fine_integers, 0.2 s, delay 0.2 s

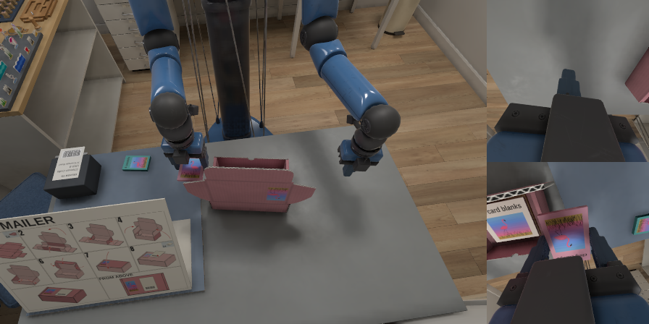R 468 -162 138, 0 1 -100, -18 -98 -1, 69. L 525 285 91, 0 0 -100, -19 -98 0, 0. Base. Camera 843 -47 761, -50 4 -86, 12 99 -2
46777,-16192,13815,-31228,2791,47,6884,52465,28483,9072,-31221,3036,0,0,0,0,0

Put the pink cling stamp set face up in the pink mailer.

46767,-15892,13895,-31276,2789,38,6673,52452,28762,8978,-31266,3038,-8,22,-105,8989,-10
